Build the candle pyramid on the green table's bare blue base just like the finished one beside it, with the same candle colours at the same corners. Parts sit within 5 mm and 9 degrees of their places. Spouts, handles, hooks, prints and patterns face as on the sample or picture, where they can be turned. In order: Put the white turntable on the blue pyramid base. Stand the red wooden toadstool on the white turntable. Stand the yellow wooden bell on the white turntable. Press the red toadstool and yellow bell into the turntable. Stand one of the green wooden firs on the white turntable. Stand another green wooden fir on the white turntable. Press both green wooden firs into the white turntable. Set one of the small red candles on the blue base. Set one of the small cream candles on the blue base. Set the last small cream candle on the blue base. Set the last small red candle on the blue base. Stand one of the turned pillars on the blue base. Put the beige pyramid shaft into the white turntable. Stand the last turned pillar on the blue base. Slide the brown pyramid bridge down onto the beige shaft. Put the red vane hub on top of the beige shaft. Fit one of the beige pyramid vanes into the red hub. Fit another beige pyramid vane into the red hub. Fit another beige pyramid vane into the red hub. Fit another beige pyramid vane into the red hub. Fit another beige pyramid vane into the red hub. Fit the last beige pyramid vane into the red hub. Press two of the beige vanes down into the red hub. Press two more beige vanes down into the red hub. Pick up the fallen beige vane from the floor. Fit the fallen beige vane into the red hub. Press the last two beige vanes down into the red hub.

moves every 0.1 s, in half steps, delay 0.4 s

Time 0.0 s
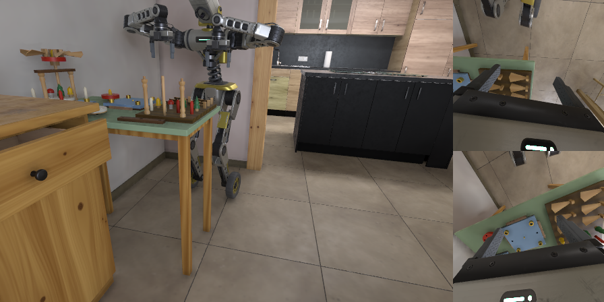C521 R415505601500600500592500462110e362461649 L489514597500600500592500462110e558475582

hold
R500496500 L500496500
R500484500e500484500 L500484500e500484500
R500466500e500466500 L500466500e500466500
R500454500e500456500 L500454500e500456500
R500448500e502452499 L500446500e497452499
R500450500e502454499 L500450500e499454498
R500454500e500456500 L500456500e500456500
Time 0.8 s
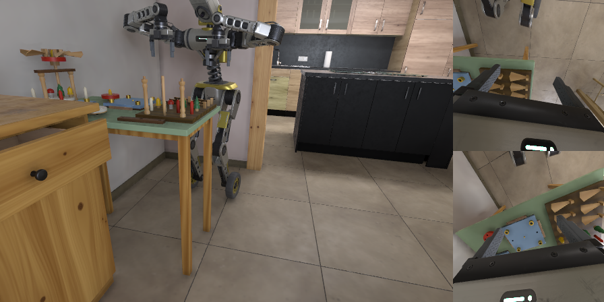C521 R415501601500600500592500462110e362458649 L489510597500600500592500462110e558471582

R500460500e500458500 L500460500e500458500
R500460500e500458500 L500460500e500458500
R500460500e500458500 L500460500e500458500
R500466500e498462501 L500468500e503462501
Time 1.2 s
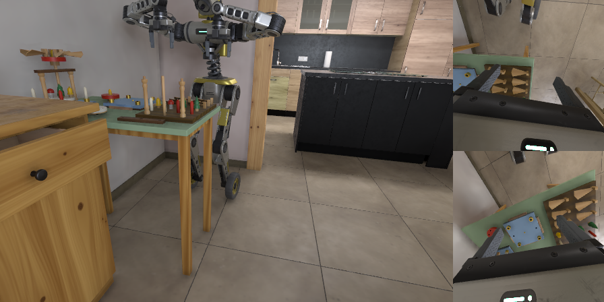C521 R415490601500600500592500462110e362447649 L489499597500600500592500462110e558461582

R500482500e498474501 L500482500e503474501
hold
R500500500
hold
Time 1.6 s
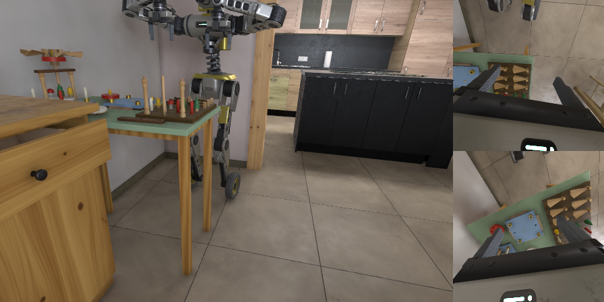C521 R415482601500600500592500462110e362438649 L489490597500600500592500462110e558452582

hold
L500498500
R497512502503502498500
R493536507507506493500
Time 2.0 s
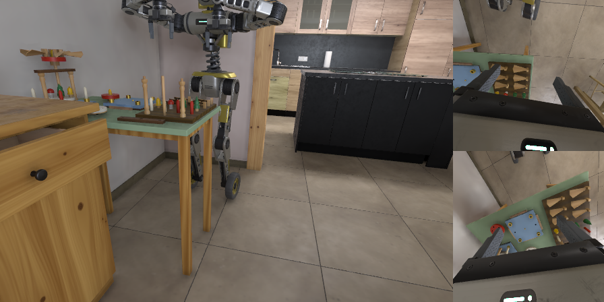C521 R415482601500600500592500462110e362437649 L489490597500600500592500462110e558451582

R487568517515512486500
R484600528521520480500
R483624541525526475500
R486634553529528475500
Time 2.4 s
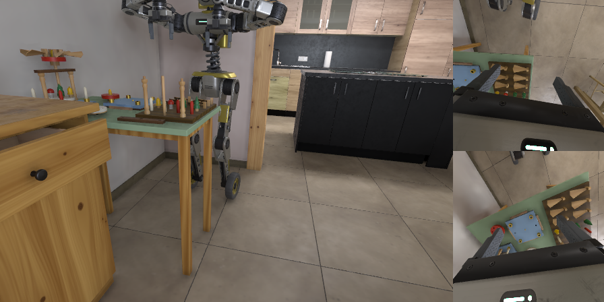C521 R415485602502600503592499460110e361440649 L489490597500600500592500462110e558451582

R489636563530530477500e475568551
R493632572530534480500
R495628580529536482500
R499624587528536485500
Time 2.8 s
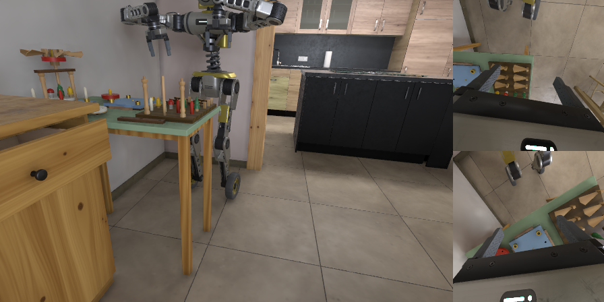C521 R411510611521596519582493443110e355455657 L489490597500600500592500462110e558451582

R501620591528536488500
R503616594527538491500
R506614597526540493500e499538552
R505612600524542497500e501534548
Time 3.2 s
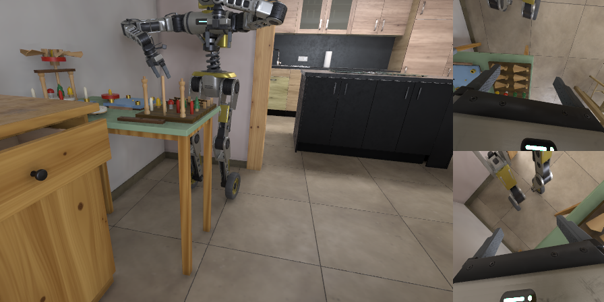C521 R411539628541586531563497423110e351469669 L489490597500600500592500462110e558450582

R504612598523546503500
R500614596522550505500
R497620591520554509500
R492624582516558514500
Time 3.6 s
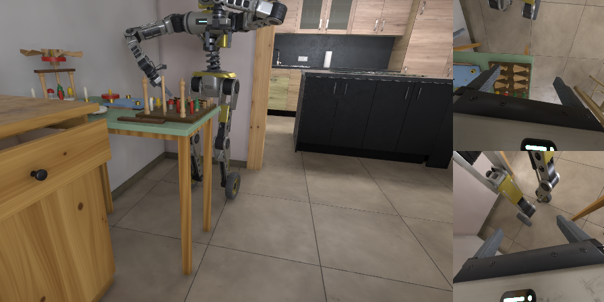C521 R412564649556577532538511408110e351478680 L489490597500600500592500462110e558450582

R487626571513564518500
R478626560509570523500
R472618554508570525500
R467608553508570525500
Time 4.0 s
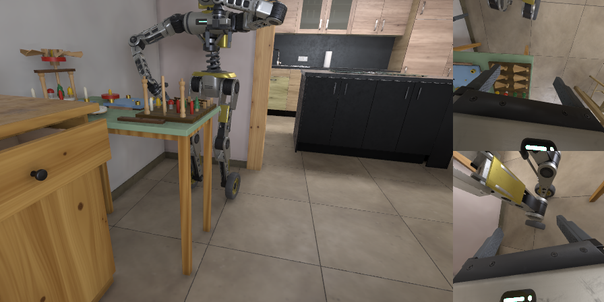C521 R412590669562576520497527404110e355488690 L489490597500600500592500462110e558451582

R467596558508568525500
R471586567511566526500
R479576576513564525500
R489566589515562524500
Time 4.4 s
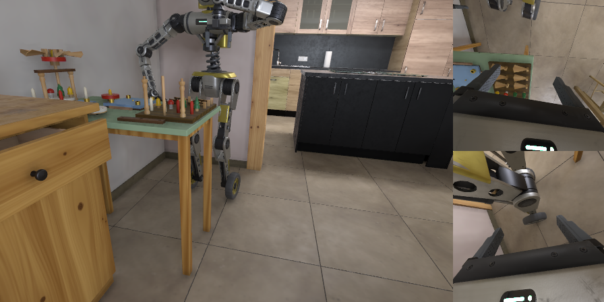C521 R406616681552585495445529422110e364501701 L489490597500600500592500462110e558451582

R504556603518560522500
R519550612521560520500
R536540621525558518500
R556530627525556515500
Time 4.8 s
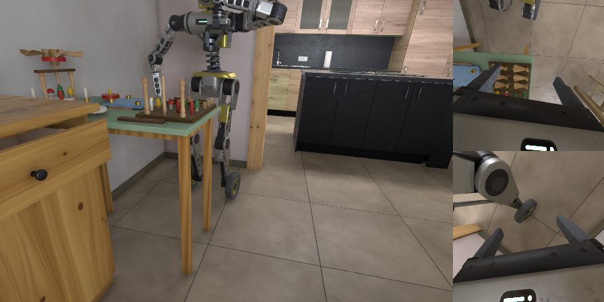C521 R401633698530594484411521461110e380510716 L489490597500600500592500462110e558451582

R569520617524550513500
R573510601524542509500
R560504571518530506500
R544500546511518503500
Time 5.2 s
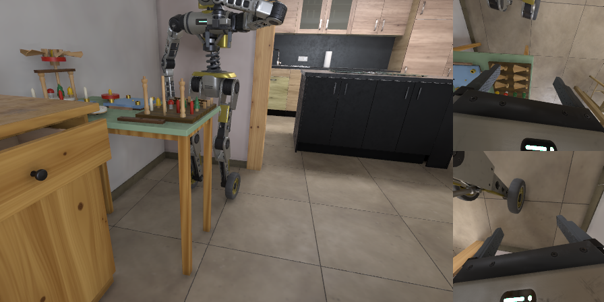C521 R409642724512599492401512506110e401516727 L489490597500600500592500462110e558451582

R528500527507510500500
R510500508
hold
hold
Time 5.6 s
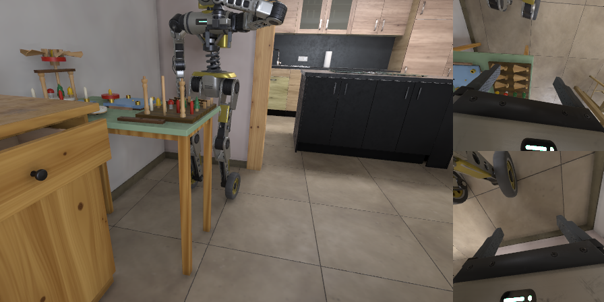C521 R423643741507600504405505531110e417517730 L489490597500600500592500462110e558451582

hold
hold
hold
R499502498
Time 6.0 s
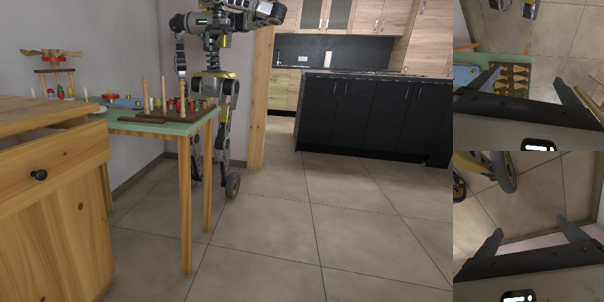C521 R424643742507600505406505533110e417517730 L489490597500600500592500462110e558451582

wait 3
B500500497
B500500488
B500500476
B500500463
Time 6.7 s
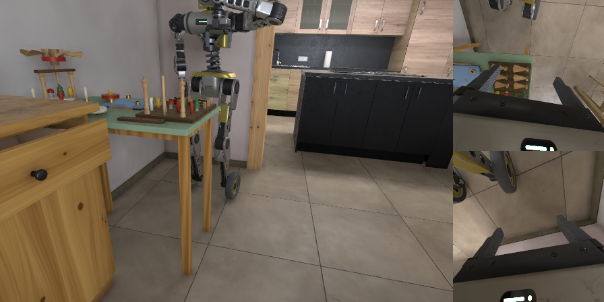C521 R424644742507600505406505533110e418517729 L489490597500600500592500462110e558451582

B500500451
R501500502 B500500442
L497500499 B500500434
B500500428
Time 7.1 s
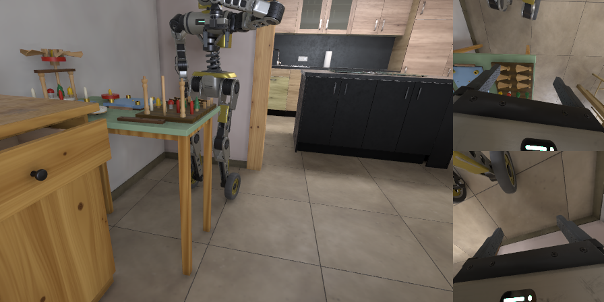C521 R428644745507600505408505539110e421517733 L483490596500600500590500456110e551451577

B500500425
R500500500500502500500 B500500425
B500500426
B500500429
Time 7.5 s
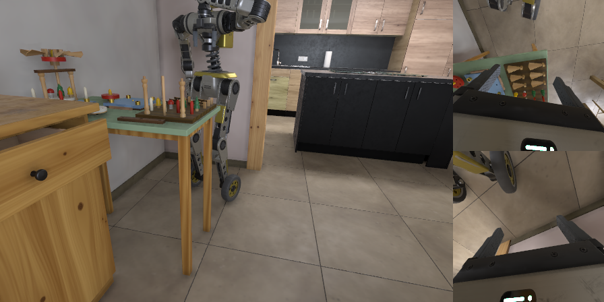C521 R442644754508600503417505556110e432518743 L466490596500600500579500439110e529451564

B500500435
B500500443
B500500453
B500500464
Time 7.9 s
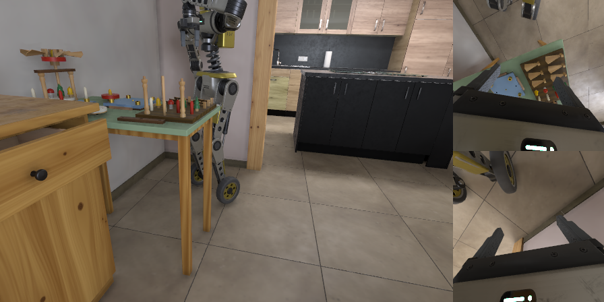C521 R459644760509600501433505574110e447517751 L447490601500600500564500423110e502451556

L502500499 B500500477
R499500498 B500500489
R497500499500498500500 B505500498
R498500501 B516500501
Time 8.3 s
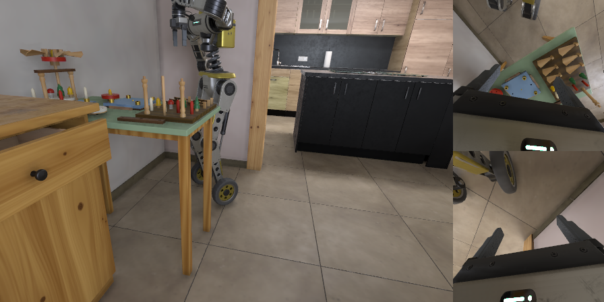C521 R471644762509600500445505583110e458517755 L436490606500600500551500414110e483451554

B529500501
L496502498 B541500500
B550500501
B557500501
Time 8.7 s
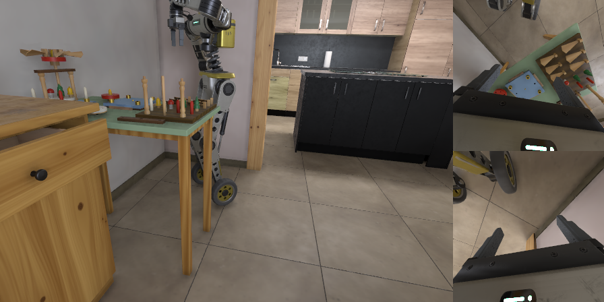C521 R470644760508600500445505584110e457517754 L433489606500600500550500413110e478451552

B562500501
B563500500
B562500500
B557500501
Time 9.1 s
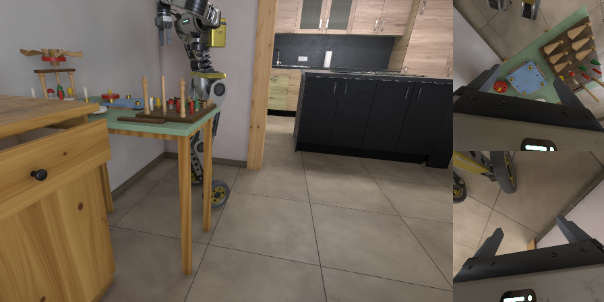C521 R452644750508600500445505583110e439517744 L415490595500600500550500413110e461451542

B550500501
B540500501
B529500500
B517500500
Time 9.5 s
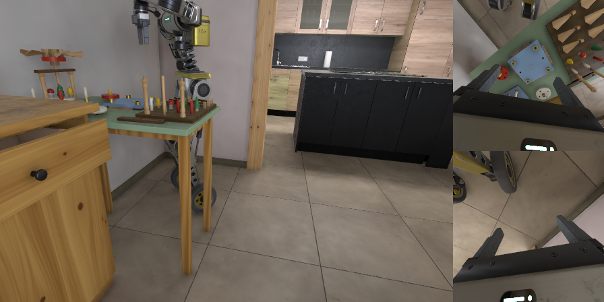C521 R428644736509600500445505583110e415517730 L391490581500600500550500414110e438451528

B506500502
B500500511
B498500524
R499500498 L502500499 B499500538
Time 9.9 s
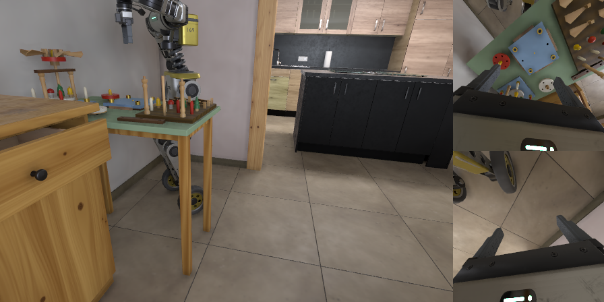C521 R416644729509600500445505583110e403517723 L379490574500600500550500414110e426451521

B500500550
R497500499 B501500560
B501500568
B501500572
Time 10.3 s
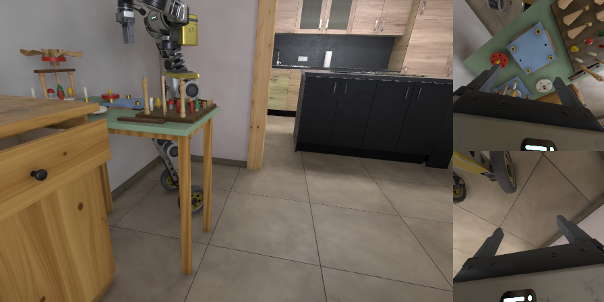C521 R411644729509600500439505579110e399517722 L385490572500600500556500417110e435451522

L502500499 B500500574
B500500572
B500500568
B500500560
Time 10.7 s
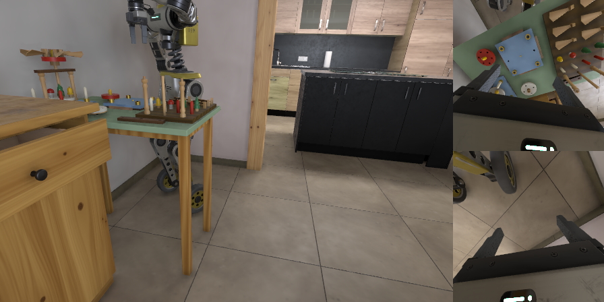C521 R395644725508600502425505566110e384517716 L401490566500600500571500430110e460451527

L498500501 B500500551
B500500539
B500500526
R501500502 B500500512
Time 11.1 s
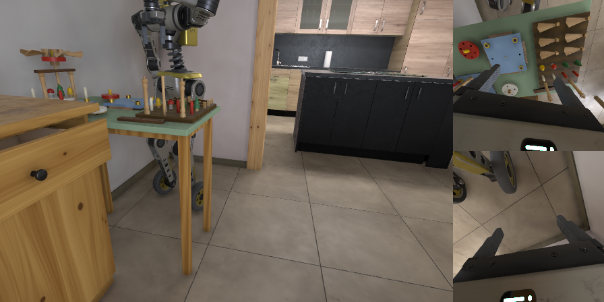C521 R380644718508600504413505549110e371517707 L419490564500600500584500446110e484451538

L497500499
hold
hold
hold
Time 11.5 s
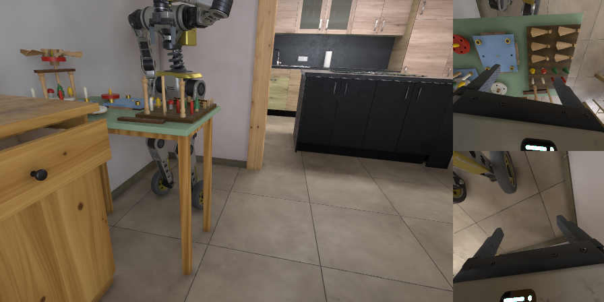C521 R374644714507600504409505541110e366517702 L426490564500600500589500454110e493451543

L482508490503498498460
L458518477508496498460
L430532463511492495460
L413546453512490493474
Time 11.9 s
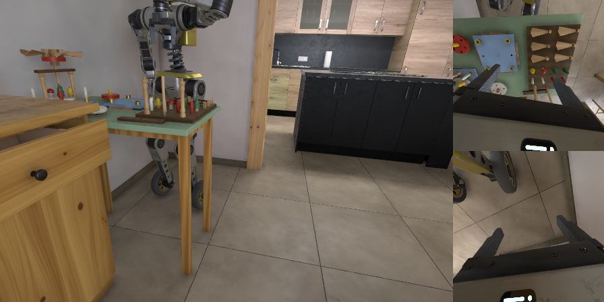C521 R374644715507600504409505541110e367517702 L426490564500600500588500453110e493451543

L405560448509490492500
L405570443506490494500
L408578441500490496500
L410582440496492498500
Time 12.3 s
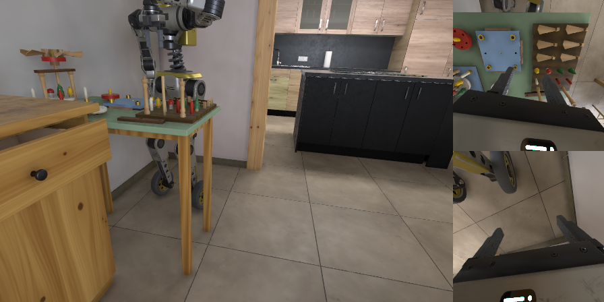C521 R374644714507600504409505541110e367517702 L412496556504600508591500458044e479454539

L411584439493494500500
L415586437488496503500
L419584432485500507500
L422582430482502509500
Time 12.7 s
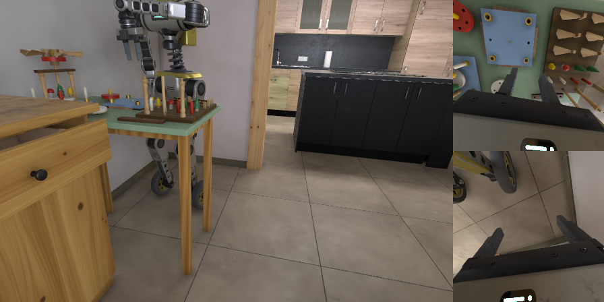C521 R374644714507600504409505541110e367517702 L392513544508599510593496465044e459462538

L426580428480506512500
L432576427478508514500
L444566431476510515500
L456556440478512514500
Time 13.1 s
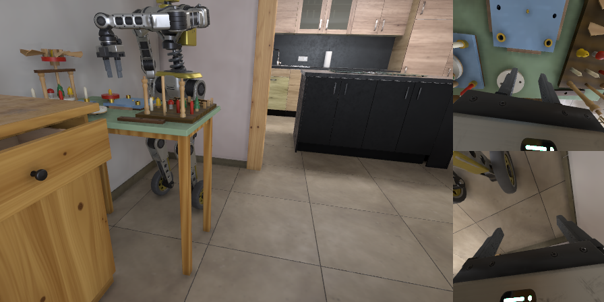C521 R374644714507600504409505541110e367517702 L374531530505600501594496466044e442468543

L470542455483512510500
L482528471488508507500
L492512484
hold
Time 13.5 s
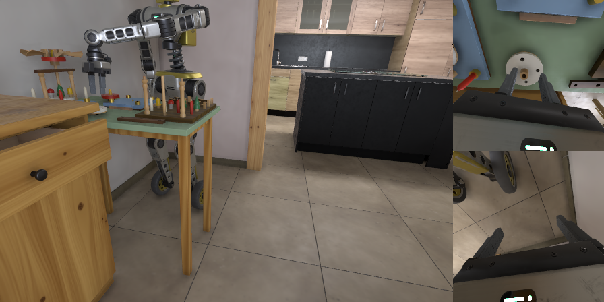C521 R374644714507600504409505541110e367517702 L361546516495599486591499460044e429474550

hold
L500500500
L500502500
L500514500
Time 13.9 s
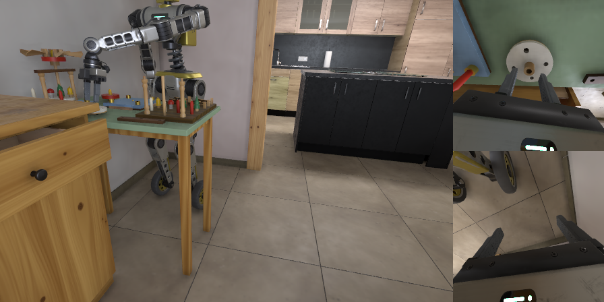C521 R374644715507600504409505541110e367517702 L359549512491598481590500456044e427476552

L500526500
L501530502
L500524500
L500514500498500501500
L500504500
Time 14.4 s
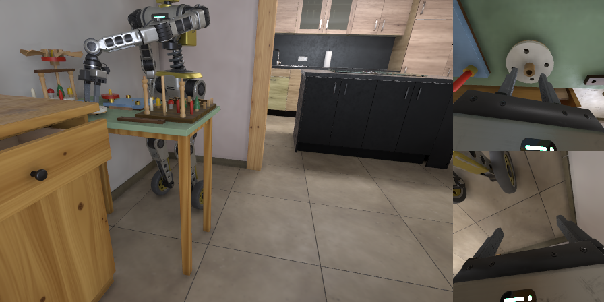C521 R374644714507600504409505541110e367517702 L359552512491598481590500457044e426478553

hold
L500500500500500500460
L500500500500500500460
L500500500500500500465
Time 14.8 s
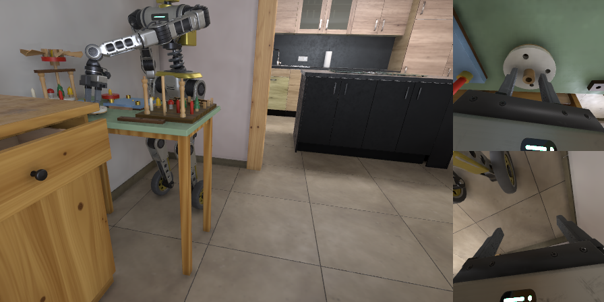C521 R374644714507600504409505541110e367517702 L359556513491598481590500456044e425479554

hold
hold
hold
L500478500
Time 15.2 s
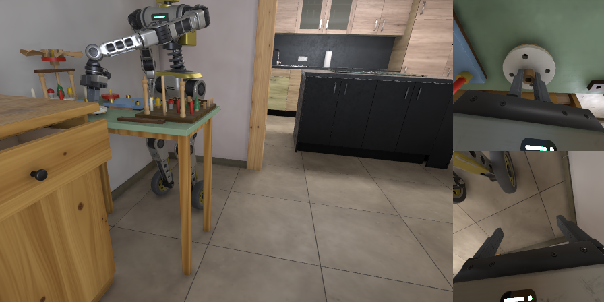C521 R374644714507600504409505541110e367517702 L359556513491598481590500456021e425479554

L501456502
L508452516500496500500
L516464537500488500500
L528476565500478500500
L537484588500470500500
L544490602502466499500
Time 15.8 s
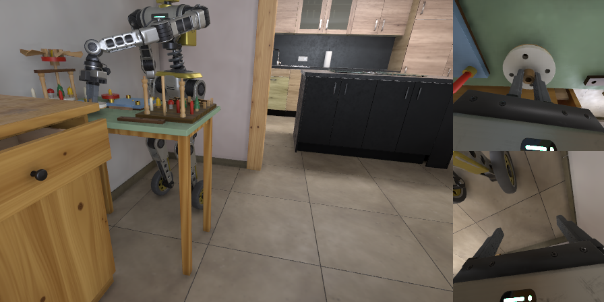C521 R374644714507600504409505541110e367517702 L360549514491598480591500458021e430476550

L546492610502464499500
L548496614500462500500
L549498615500462500500
L545502608502464499500
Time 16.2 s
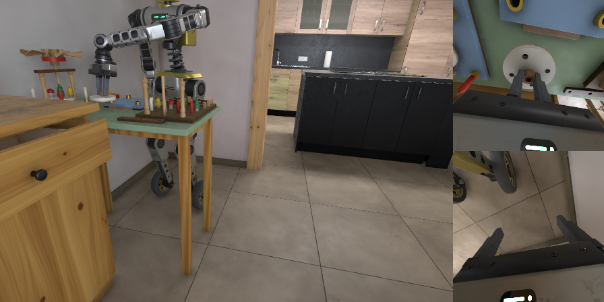C521 R374644714507600504409505541110e367517702 L367544531495598479597500477021e440474545

L542504599502468499500
L531512575502476499500
L517516543500486500500
L508514521500494500500
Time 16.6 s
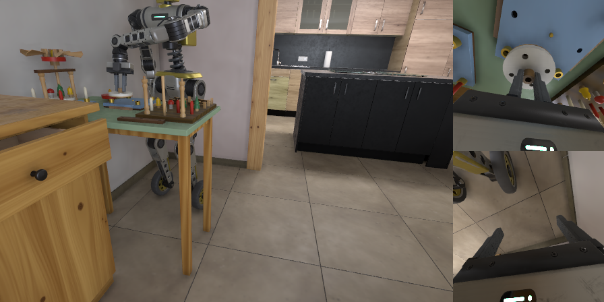C521 R374644714507600504409505541110e367517702 L378544555501597478600500504021e445477544

L502506508500498500500
hold
hold
L499502498
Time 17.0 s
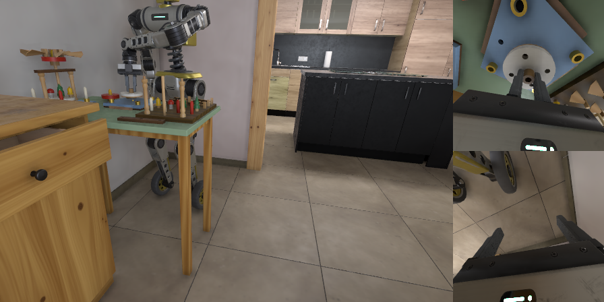C521 R374644714507600504409505541110e367517702 L383546566503597478599500516021e444481546

L499506498502500499500
L499512498
L500514500
L500514500
L500514500
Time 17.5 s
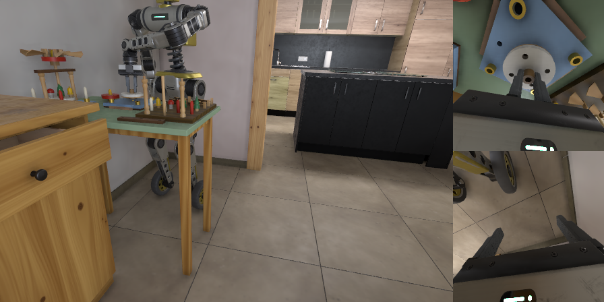C521 R374644714507600504409505541110e367517702 L383547566504598478599500517021e444481546

hold
hold
hold
L500502500
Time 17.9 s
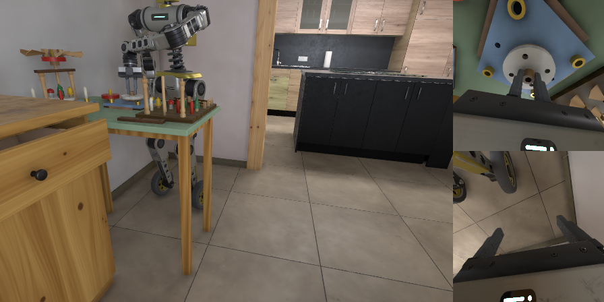C521 R374644714507600504409505541110e367517702 L383550566504598479599500517021e444482546

L500502500500498500516
hold
L499500498
hold
L500496500
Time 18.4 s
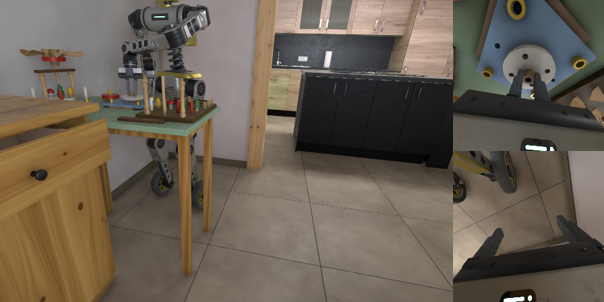C521 R374644714507600504409505541110e367517702 L383550566504598479598500517035e444482546

L500478500
L503460498
L517460490503494501500
L540472478505484501500
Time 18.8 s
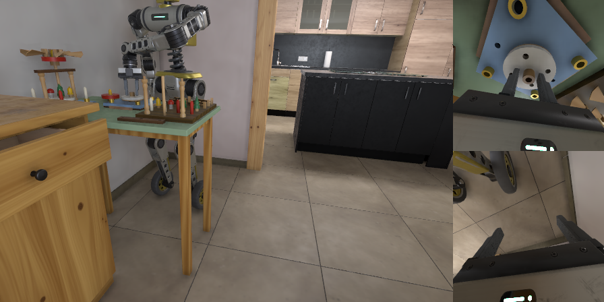C521 R374644714507600504409505541110e367517702 L383550566504598479598500518037e444482546

L567482459507474503500
L589490446509466504507
L599494440511462503500
L602498440511460503500
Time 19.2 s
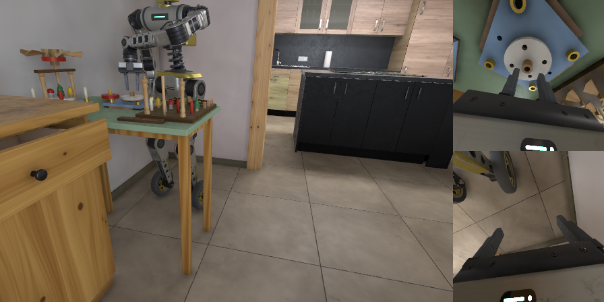C521 R374644715507600504409505541110e367517702 L387543563504598481597500523037e449479544

L601498439510458505500
L601500439509458506500
L601502439509460506500
L597504441507462507500
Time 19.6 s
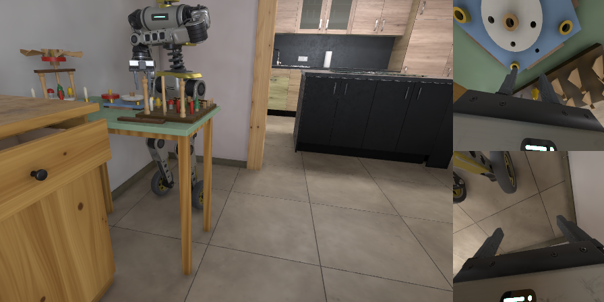C521 R374644714507600504409505541110e367517702 L407541551506599490587500549044e474476541

L584508446506466506500
L567512457505472504500
L540520473502484503500
L517526490501494502500
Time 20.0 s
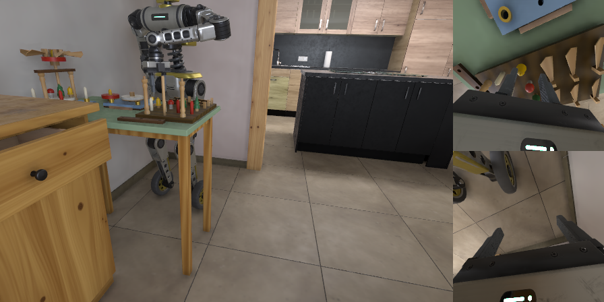C521 R374644714507600504409505541110e367517702 L429541537502600498568500573044e498471547

L506518499
hold
hold
hold
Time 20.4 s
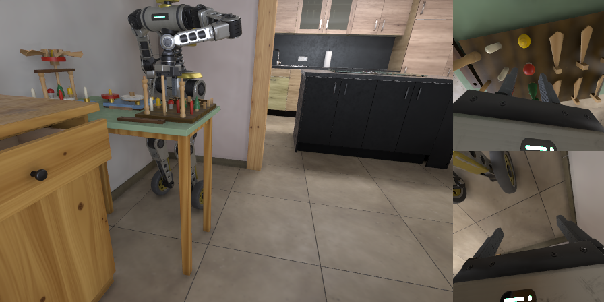C521 R374644714507600504409505541110e367517702 L439545531499600500558500582044e505470551

L498516501
L498532501
L501534502499500498500
L500526500
L500516500
